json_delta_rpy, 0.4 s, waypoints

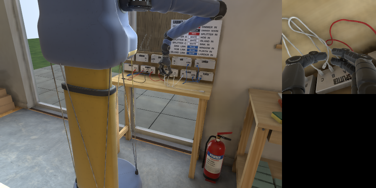R 667 -250 906, 20 0 -98, 50 86 10, 10, tips 0 -17 159, 15 16 160, -15 16 160. Camera -963 -661 1377, 86 34 -37, 38 -93 1

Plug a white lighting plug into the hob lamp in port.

{"arm": {"position": {"x": 12.0, "y": -6.3, "z": -14.8}, "rotation": {"roll": 0.4, "pitch": 0.5, "yaw": 0.0}, "thumb": {"thumb_x": 0.0, "thumb_y": -0.3, "thumb_z": 0.2}, "index": {"index_x": 0.0, "index_y": -0.8, "index_z": -0.1}, "middle": {"middle_x": 0.0, "middle_y": 0.1, "middle_z": -0.1}}}
